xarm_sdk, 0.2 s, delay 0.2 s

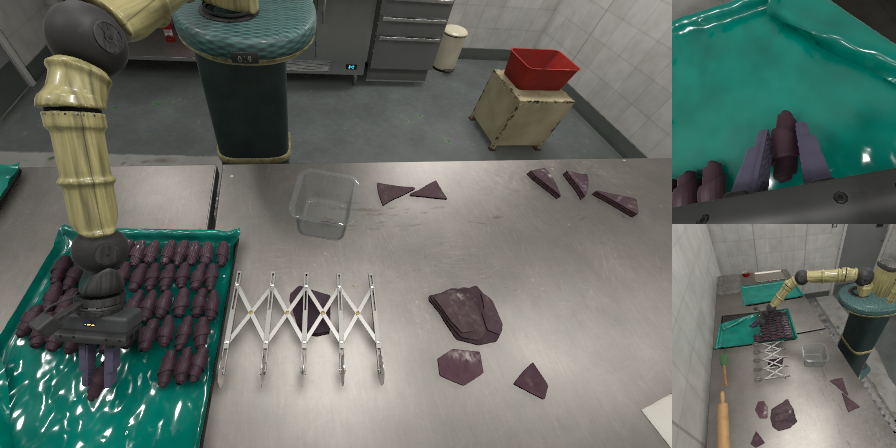R 791 -209 52, 69 -13 -71, -17 -98 1, 25. Camera 952 119 670, -60 15 -79, 12 99 9
arm.set_servo_cartesian([791.0, -209.5, 52.2, 179.6, -44.9, -9.8])
arm.set_gripper_position(193)

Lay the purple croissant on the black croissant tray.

arm.set_servo_cartesian([799.6, -211.1, 22.1, 179.5, -44.9, -9.8])
arm.set_gripper_position(186)
